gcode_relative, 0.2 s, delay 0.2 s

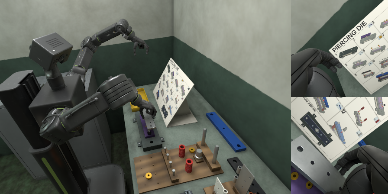R 456 -32 91, 0 -14 -99, 100 0 0, 38, tips 13 11 104, 21 62 106, 6 62 105, -9 36 47, -19 35 42. L 500 329 334, 0 0 -100, -100 0 0, 65, tips 13 0 104, 20 -78 105, 5 -78 105, -8 -34 56, -18 -33 50. Base. Camera 357 -743 680, 11 83 -54, 98 -19 -9

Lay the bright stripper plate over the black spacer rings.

T1 G91 G1 X-4.4 Y-0.2 Z-2.9 A0.2 B-0.1 C0.0 S23.6
T2 G91 G1 X0.0 Y0.0 Z0.0 A0.0 B0.0 C0.0 S65.2
